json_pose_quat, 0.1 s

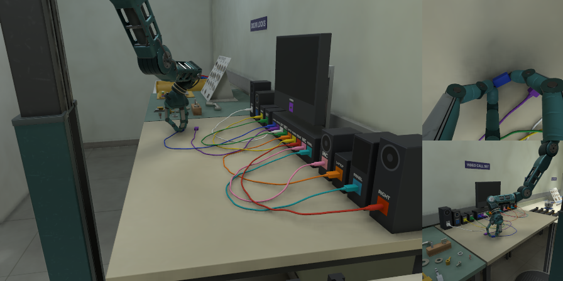R 279 354 870, 3 3 -100, 98 -22 2, 20, tips 0 -8 151, 35 20 152, -6 3 151. Base. Camera 84 -891 1210, 25 92 -30, 96 -27 -3
{"arm": {"position": [0.279, 0.354, 0.870], "rotation": [0.001, -0.779, -0.626, -0.020], "gripper": 0.020, "thumb": [0.000, -0.008, 0.151], "index": [0.035, 0.020, 0.152], "middle": [-0.006, 0.003, 0.151]}, "base": [0.000, 0.000, 0.000]}

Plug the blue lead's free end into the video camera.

{"arm": {"position": [0.279, 0.354, 0.878], "rotation": [0.001, -0.779, -0.627, -0.020], "gripper": 0.024, "thumb": [0.000, -0.010, 0.153], "index": [0.037, 0.022, 0.153], "middle": [-0.007, 0.004, 0.153]}}
